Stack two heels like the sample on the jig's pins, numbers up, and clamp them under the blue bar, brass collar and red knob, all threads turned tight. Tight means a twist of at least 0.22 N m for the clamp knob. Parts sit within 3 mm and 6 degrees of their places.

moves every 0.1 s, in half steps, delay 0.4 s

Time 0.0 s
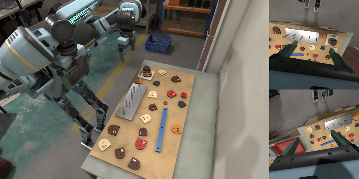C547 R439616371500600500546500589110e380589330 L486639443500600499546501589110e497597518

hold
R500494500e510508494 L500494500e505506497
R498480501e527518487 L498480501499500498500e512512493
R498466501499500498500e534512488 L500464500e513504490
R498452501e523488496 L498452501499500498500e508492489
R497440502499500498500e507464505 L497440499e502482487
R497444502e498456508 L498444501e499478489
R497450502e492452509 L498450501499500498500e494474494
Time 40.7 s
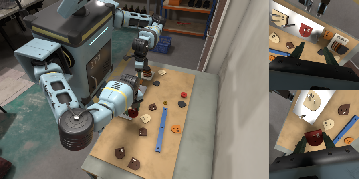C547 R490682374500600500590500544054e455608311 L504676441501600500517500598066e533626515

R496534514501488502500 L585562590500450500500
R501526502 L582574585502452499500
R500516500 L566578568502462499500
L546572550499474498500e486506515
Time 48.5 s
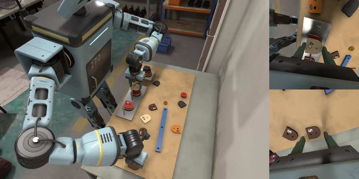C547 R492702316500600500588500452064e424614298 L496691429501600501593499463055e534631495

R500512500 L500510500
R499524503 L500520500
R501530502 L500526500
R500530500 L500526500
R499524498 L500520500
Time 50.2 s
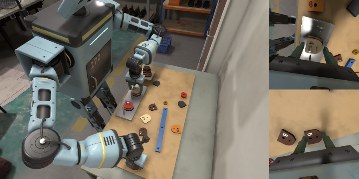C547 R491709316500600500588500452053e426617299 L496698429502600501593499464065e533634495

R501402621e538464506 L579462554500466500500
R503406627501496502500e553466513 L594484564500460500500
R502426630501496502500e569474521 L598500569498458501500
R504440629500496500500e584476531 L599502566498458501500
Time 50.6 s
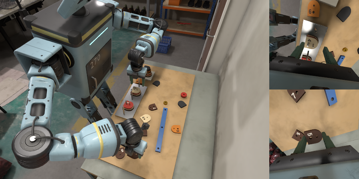C547 R492695324500600500588500453053e425612298 L499686431502600501595499468065e535627498

R499472629501496502500e594490541 L595524566501460502500
R502490630501496502500e600498551 L593542563500460500500
R505498631500496500500e603502564 L575556552499468498500
R504500629502496499500e599504575 L551560538499478498500
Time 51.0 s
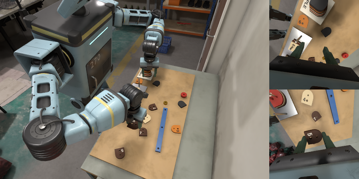C547 R492674354501600500590499455053e435604301 L521681446501600500600499500065e533621519

R502500630503496501500e595506584 L527544519
R501500628503496501500e590508594 L509526504500496500500
R502502630500496500500e584508604 L502510499
R503510627500496500500e572512608
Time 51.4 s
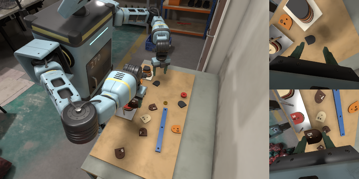C547 R493671382500600499591500458053e457603312 L538690459500600500597500526065e528621533

R503530620502496499500
R501550603502496499500
R500566569
R501570534
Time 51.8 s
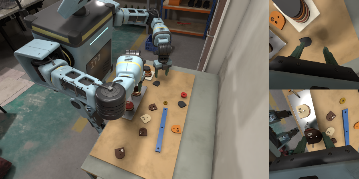C547 R493672410499600500592500461053e477605332 L541695460500600500596500529065e527624534

R501554511
R501528502
R502512499
hold
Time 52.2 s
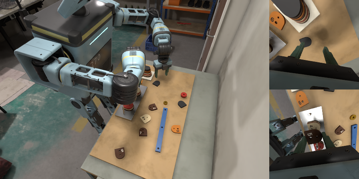C547 R494681428500600500593500463053e487612353 L541695461500600500596500529065e527623534

hold
hold
hold
R501500497
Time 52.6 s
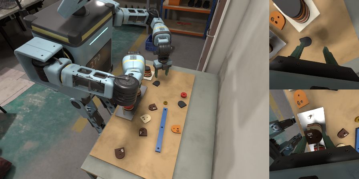C547 R494689430500600500593500463053e487616355 L541695460500600500596500529065e527623534

R501502497
R503506498
R503506498
R502506499
R500506500
R498508501
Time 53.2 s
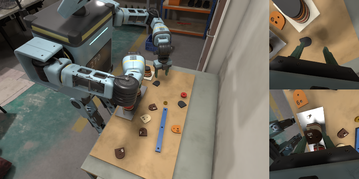C547 R494689429500600500593500463053e487617354 L541695460500600500596500529065e527623534

R498508501
R500508500
R500508500
hold
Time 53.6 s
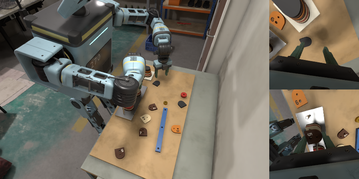C547 R494690429500600500593500463053e487617354 L541695460500600500596500529065e527623534

R500502500
hold
hold
R502508499
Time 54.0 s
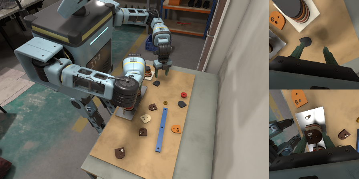C547 R494692429500600500593500463053e486618354 L541695460500600500596500529065e527623534

R502516499500498500500
R503522501
R503524501
R502518499
R502508499500500500513
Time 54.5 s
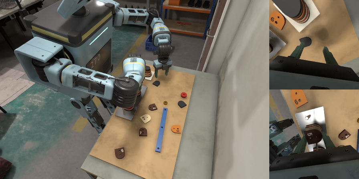C547 R494693429500600501593501463053e486619355 L541695460500600500596500529065e527623534

R502502499
hold
hold
L500498500
